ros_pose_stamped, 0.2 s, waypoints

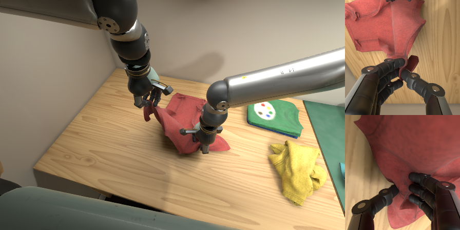R 440 -55 21, 8 2 -100, 95 29 9, 17, tips 0 -15 142, 23 20 145, 0 19 145, -23 18 145. L 461 155 223, 18 1 -98, -90 41 -16, 0, tips 0 6 143, 23 -5 145, 0 -11 147, -23 -4 145. Base. Head 10 52. Camera 129 14 600, 60 11 -79, 17 -99 0
right_pose: {position: {x: 0.4401, y: -0.0550, z: 0.0212}, orientation: {x: 0.596, y: 0.802, z: 0.034, w: 0.026}}
right_gripper: {position: 0.0168}
right_thumb: {thumb_x: 0.0000, thumb_y: -0.0153, thumb_z: 0.1419}
right_index: {index_x: 0.0230, index_y: 0.0197, index_z: 0.1451}
right_middle: {middle_x: 0.0000, middle_y: 0.0192, middle_z: 0.1449}
right_ring: {ring_x: -0.0230, ring_y: 0.0179, ring_z: 0.1453}
left_pose: {position: {x: 0.4607, y: 0.1555, z: 0.2234}, orientation: {x: -0.540, y: 0.837, z: -0.044, w: 0.079}}
left_gripper: {position: 0.0000}
left_thumb: {thumb_x: 0.0000, thumb_y: 0.0058, thumb_z: 0.1431}
left_index: {index_x: 0.0230, index_y: -0.0048, index_z: 0.1451}
left_middle: {middle_x: 0.0000, middle_y: -0.0111, middle_z: 0.1471}
left_ring: {ring_x: -0.0230, ring_y: -0.0044, ring_z: 0.1451}
base: {forward: 0.0000, left: 0.0000, turn_left: 0.000}
head: {pan: 0.173, tilt: 0.906}

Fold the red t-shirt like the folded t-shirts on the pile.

right_pose: {position: {x: 0.4443, y: -0.0538, z: 0.0187}, orientation: {x: 0.596, y: 0.802, z: 0.031, w: 0.024}}
right_gripper: {position: 0.0059}
right_thumb: {thumb_x: 0.0000, thumb_y: -0.0096, thumb_z: 0.1408}
right_index: {index_x: 0.0230, index_y: 0.0137, index_z: 0.1450}
right_middle: {middle_x: 0.0000, middle_y: 0.0131, middle_z: 0.1446}
right_ring: {ring_x: -0.0230, ring_y: 0.0119, ring_z: 0.1451}
left_pose: {position: {x: 0.4610, y: 0.1555, z: 0.2235}, orientation: {x: -0.540, y: 0.837, z: -0.044, w: 0.079}}
left_thumb: {thumb_x: 0.0000, thumb_y: 0.0006, thumb_z: 0.1410}
left_index: {index_x: 0.0230, index_y: -0.0055, index_z: 0.1443}
left_middle: {middle_x: 0.0000, middle_y: -0.0047, middle_z: 0.1444}
left_ring: {ring_x: -0.0230, ring_y: -0.0056, ring_z: 0.1451}
base: {forward: -0.0008, left: 0.0000, turn_left: 0.000}
